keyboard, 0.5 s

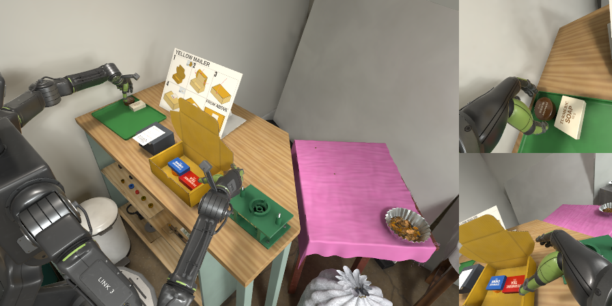R -37 703 689, -43 51 75, 87 0 50, 96, tips 15 -12 123, 21 106 124, 4 106 125, -13 107 122, -28 104 102. L -520 827 1372, -7 99 8, 1 8 -100, 67, tips 15 -6 124, 24 -88 125, 6 -88 126, -10 -40 66, -21 -39 60. Base. Camera 883, 0 67 75, 100 0 0

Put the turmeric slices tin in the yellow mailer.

L> f30
